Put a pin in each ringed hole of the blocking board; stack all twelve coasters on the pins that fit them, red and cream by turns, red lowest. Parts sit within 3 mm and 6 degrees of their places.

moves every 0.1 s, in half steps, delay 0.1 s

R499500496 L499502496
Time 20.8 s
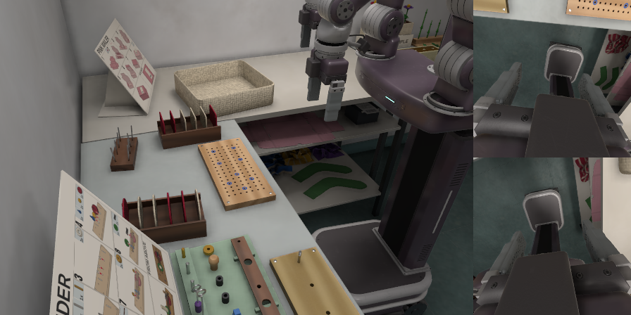C535 R555598536499600501478499597094e608504559 L548602447499600500477500597094e606511462

R497496497 L500496498
R498484499e500484500 L500484498e500484502
R500468498e500466500 L498470499e498468500
R499456496e500456500 L497456497e498456500
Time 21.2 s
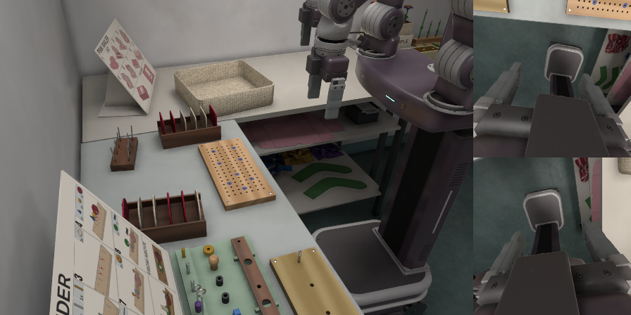C535 R555596536499600500478499598094e608503559 L548599448499600500477500597094e606509462

R499446496e505456503 L499448496e502454501
R497448497e505456503 L499448496e504454501
R498454499e500456502 L497454497e500456502
R498458499e500456500 L498458499e500456500
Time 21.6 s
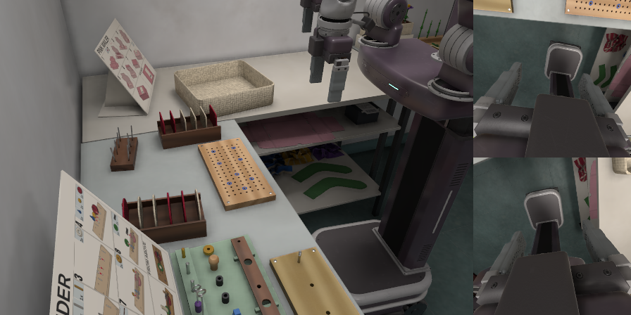C535 R555585536499600500478499598094e609494559 L548589447499600500477500597094e607500462

R499460496e500458500 L498462499e498458500
R499460496e500458500 L497460497e500458500
R499460496e500458500 L499462496e500458500
R497460497e498458500 L499460496e500458500
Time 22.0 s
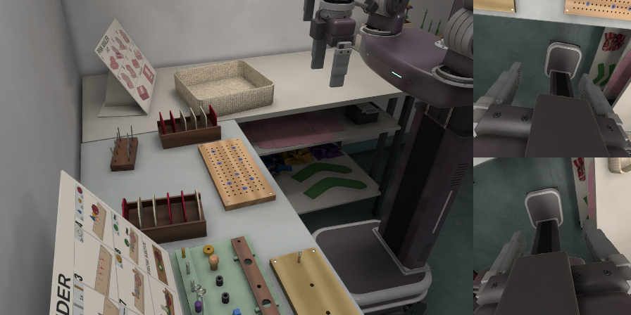C535 R555578536499600500478499598094e609485559 L548581447499600500477500597094e606491462

R497466497e496458499 L500468498e496458501
R498480499e495468497 L498480499e496470499
L497494497
hold
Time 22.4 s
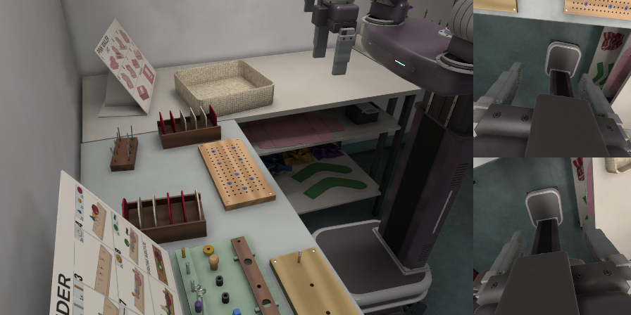C535 R555571536499600500478499597094e608476559 L548574447499600500477500597094e606483462

hold
R499498496
hold
B502500500
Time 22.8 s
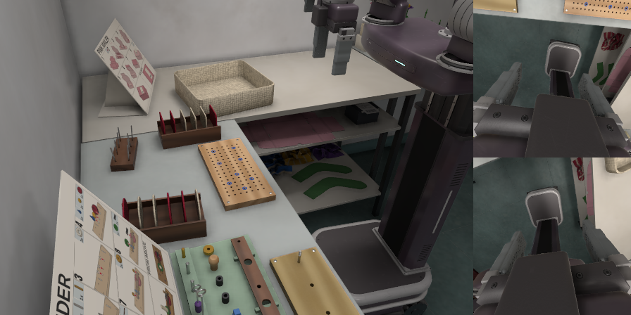C535 R555571536499600500478499597094e608476559 L548574447499600500477500597094e606483462

B510501502
B521501504
B532502506
B541502508
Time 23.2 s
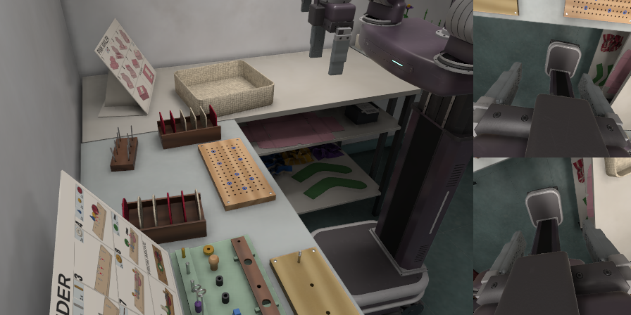C535 R550570534499600500477499597094e604476557 L544574445499600500476500597094e602483461

B550503509
B557504511
B563504512
B566504513
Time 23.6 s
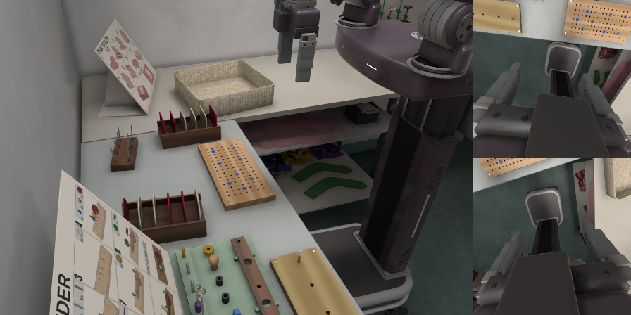C535 R528571525499600500474500597094e584476551 L525574436499600499474500596094e585483454

B567504512
B565504512
B563504512
B558504511
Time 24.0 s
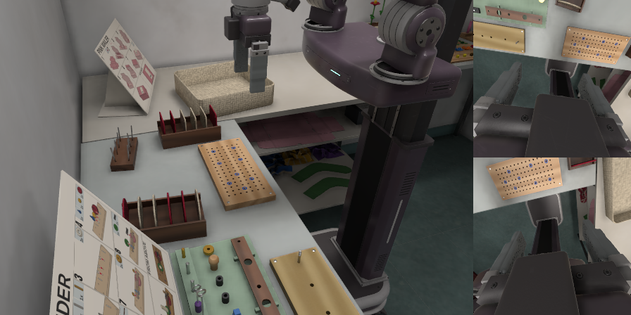C535 R501571513499600500471499596094e557476541 L501574424500600500470500595094e561483444

B552503510
B544502508
B534501506
B524501504
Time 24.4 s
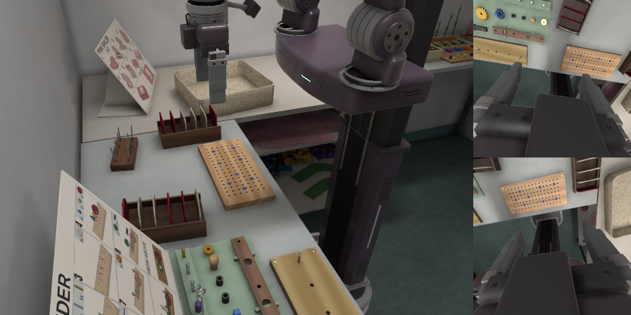C535 R481571502500600501468499595094e535476532 L483575413500600500468500595094e542483435

B512500502
hold
hold
hold
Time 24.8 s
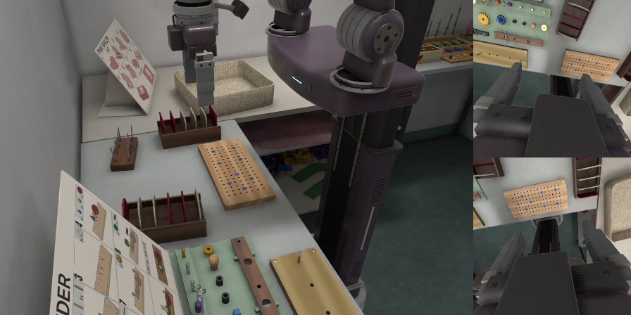C535 R478571501499600500468499595094e529476529 L480574412500600500467500594094e537483433

hold
hold
hold
L504500499
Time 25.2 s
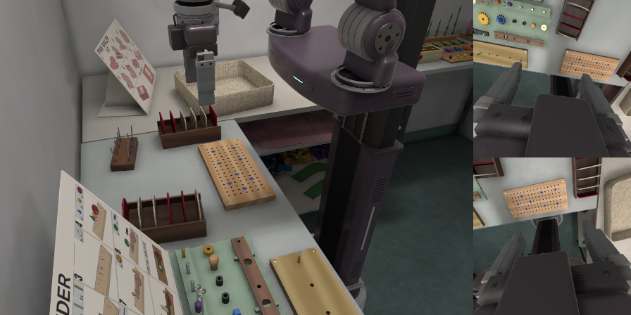C535 R478571501500600500468499595094e529476529 L480574412500600500467500594094e537483433

hold
hold
R501500498
R498506499
R490514502500498500460
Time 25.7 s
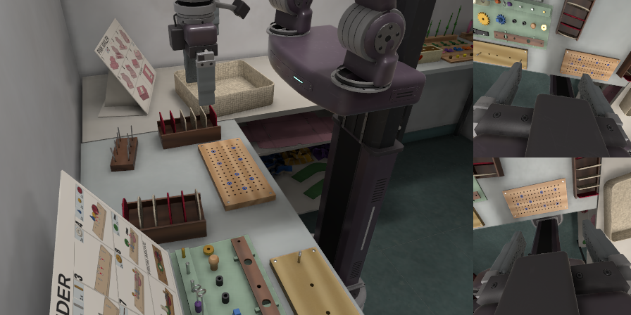C535 R478571501499600500468499595094e529476529 L480574412500600500467500594094e537483433

R471534507500496502460
R454556514499494502460
R438574518499490502460
R431582520499490504468
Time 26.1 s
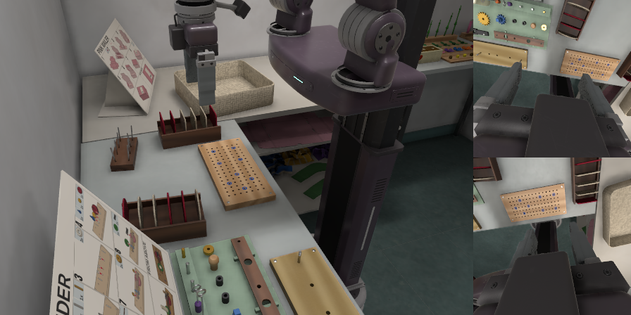C535 R473576502499600500466499594054e522478526 L480574412500600500467500594094e537483433

R429584520499490504500
R429584522499490504500
R429584522499490504500
R427586521498490507500
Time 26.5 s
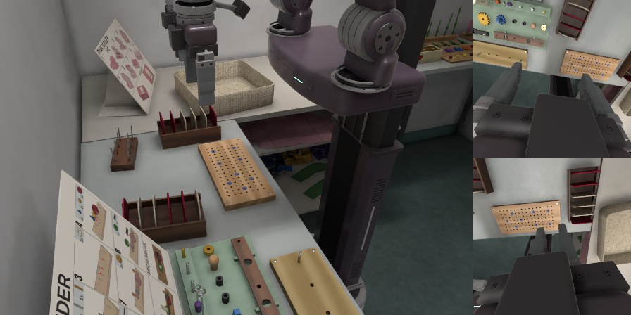C535 R457595507498600499458501591022e502486522 L480574412500600500467500594094e537483433

R427586521498488507500
R429584522499488504500
R429586522499490504500
R429584520500490506500
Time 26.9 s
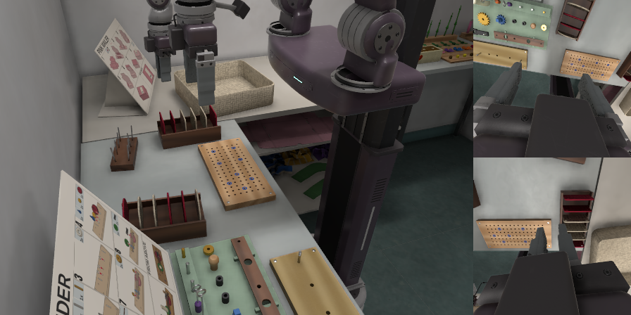C535 R442613512497600497451501587022e484499522 L480574412500600500467500594094e537483433

R429584520500490506500
R427584521497490505500
R427586521497490505500
R429582520499490504500
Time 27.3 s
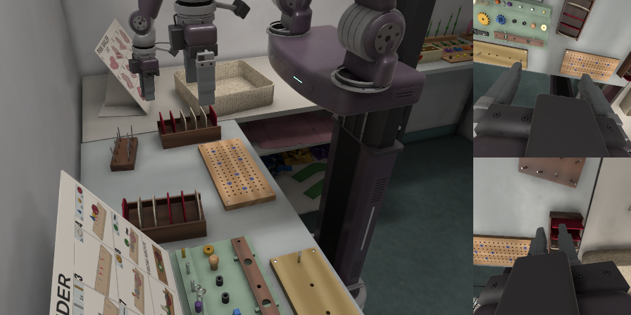C535 R427631516495600495445501584022e470517524 L480574412499600500467500594094e537483433

R435578519500490506500
R442568517500490506500
R461546510499494504500
R479524505
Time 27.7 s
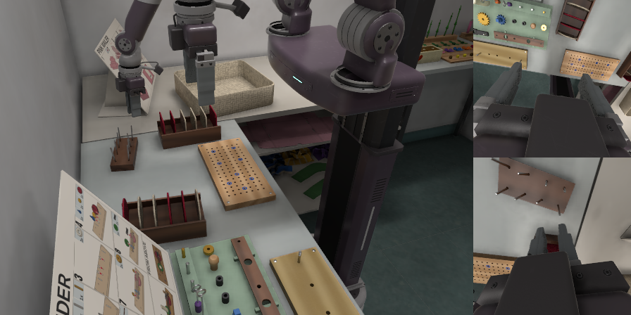C535 R413647520494600494440501580022e461536527 L480574412500600500467500594094e537483433

R492508500
R500502498500498502500
hold
R502498500
